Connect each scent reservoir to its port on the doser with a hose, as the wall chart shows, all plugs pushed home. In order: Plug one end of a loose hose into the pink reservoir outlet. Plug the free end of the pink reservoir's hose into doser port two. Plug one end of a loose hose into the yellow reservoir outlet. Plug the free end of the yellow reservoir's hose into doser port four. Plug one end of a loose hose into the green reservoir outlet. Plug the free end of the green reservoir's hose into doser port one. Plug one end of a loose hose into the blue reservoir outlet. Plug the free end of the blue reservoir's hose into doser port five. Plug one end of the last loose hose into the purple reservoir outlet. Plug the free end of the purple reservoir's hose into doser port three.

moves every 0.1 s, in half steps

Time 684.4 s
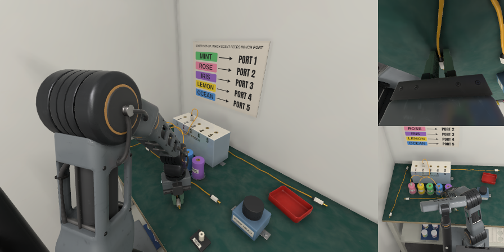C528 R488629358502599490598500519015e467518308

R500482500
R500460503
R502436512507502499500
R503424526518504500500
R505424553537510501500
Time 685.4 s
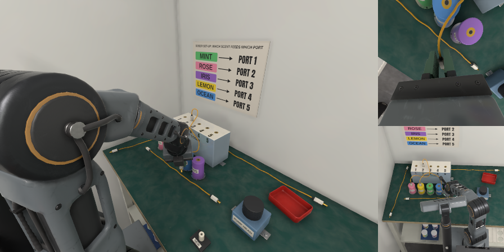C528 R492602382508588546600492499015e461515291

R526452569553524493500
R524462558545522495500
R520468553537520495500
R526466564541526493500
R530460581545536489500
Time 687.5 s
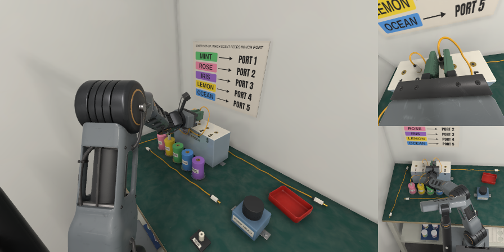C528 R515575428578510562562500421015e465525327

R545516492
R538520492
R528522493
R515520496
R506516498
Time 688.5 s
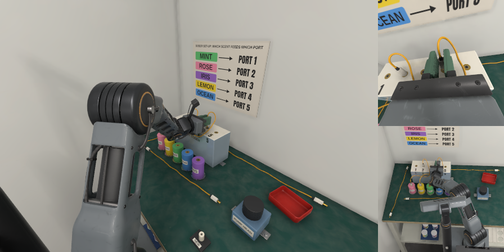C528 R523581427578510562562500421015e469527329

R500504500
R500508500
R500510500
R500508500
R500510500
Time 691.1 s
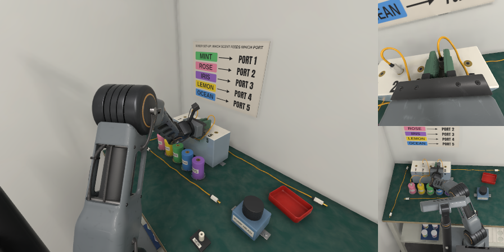C528 R523585427578510561562500421014e469528331

R499496498500500500515
R499496498500500500514
hold
hold
hold
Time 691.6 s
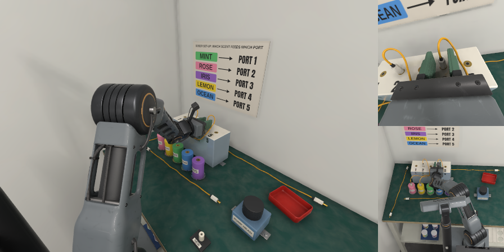C528 R523584427578510562562500421028e469528331

hold
hold
hold
R486498489500500500504
R468492477
R450476464
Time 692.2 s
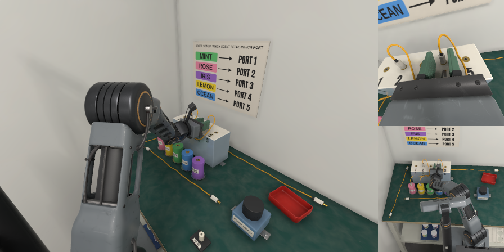C528 R518583424578510562562500421029e468527329

R442460457499500498500
R440430464491496495500
R441408478480490488500
R438422504460474473500
R433456526442460460500
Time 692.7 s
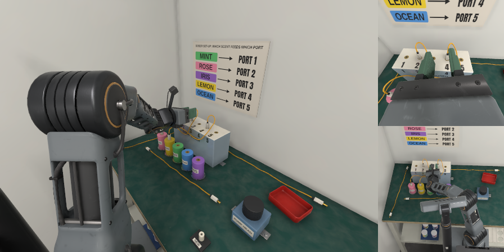C528 R504567418574513567568482429032e462519312

R432486540436452449500
R431500538437448445500
R433510534443446443500
R430514531446446440500
R429520530450444438500
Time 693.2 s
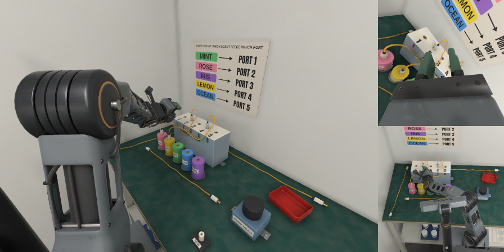C528 R486567427548524584563423486032e460518309

R428522525454442437500
R428524522458440436500
R428526520461438436500
R429528517465436435500
R430528513471436439500
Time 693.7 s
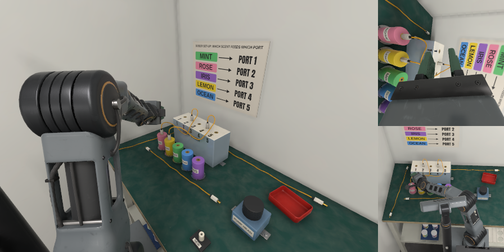C528 R466574433515540590495409541032e459519311

R439524508477444446500
R451520506483454457500
R460518504487458465500
R455520505487454462500
R445524506486444455500
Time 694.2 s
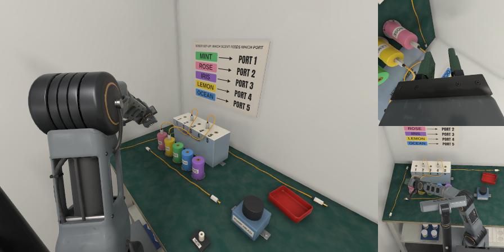C528 R453580435494551586443428540032e459520315

R437526505487432449500
R434530505488424450500
R434530505491420451500
R435532506494418451500
R439532508495416453500
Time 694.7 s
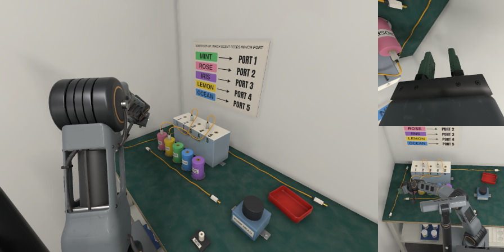C528 R436588437468568566406466489032e457523323

R442530508496414457500
R447530507497414458500
R449530508500412459500
R451530506501412460500
R455528505502414462500
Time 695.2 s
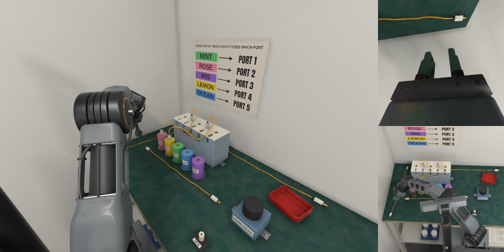C528 R422596439457584534436498423032e454534339

R458524503505414462500
R460524502507412461500
R460524499508412460500
R462524498507414458500
R465522495508418460500
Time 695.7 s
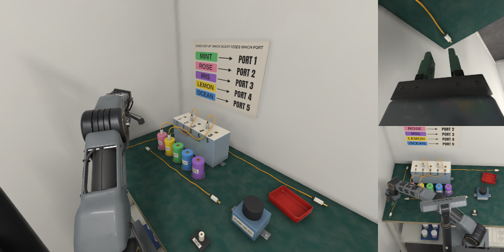C528 R412602439474596510512514402032e446548351

R471524496507428464500
R476524496504444471500
R483528498502462480500
R490526498501478489500
R496516498
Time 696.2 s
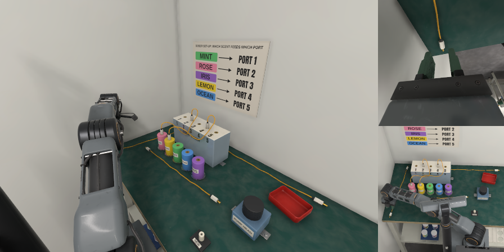C528 R407608438490599506551510414032e438557355

R500504500502498499500
hold
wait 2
R494516499
R489536499
R486552499500498500500
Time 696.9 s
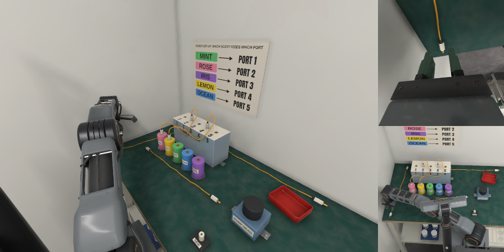C528 R406612438491599506551510415032e437558355

R487558500
R490556500
R493548501
R496540501
R497532503
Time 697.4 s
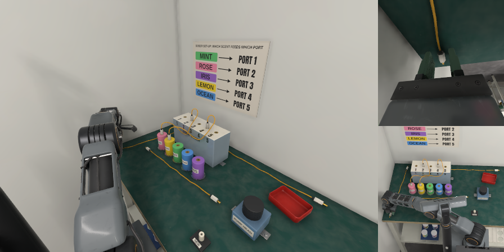C528 R404625438491599506552510415032e436562356

R498522501
R500516500
R500508500
hold
hold
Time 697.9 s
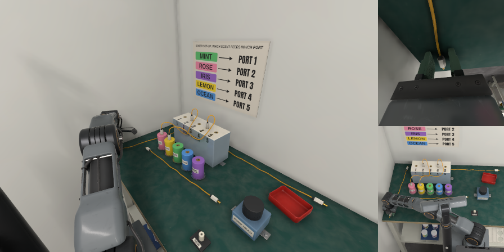C528 R404628439491599506552510415033e436564357

R500502500498500501468
R500500500
hold
hold
hold
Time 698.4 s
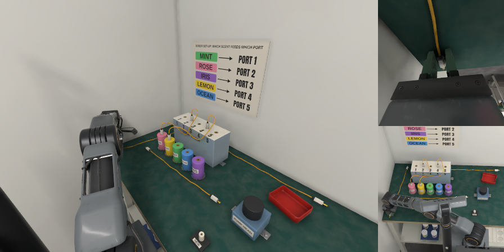C528 R404628439490599506552510415017e436564357

hold
hold
hold
R502480499
R502458499
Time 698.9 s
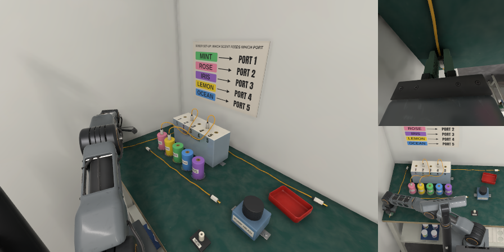C528 R404626439490599506552510415015e436563357

R503432497504496499500
R503416495506494498500
R502396496510490500500
R502388496513486497500
R503384495517482496500
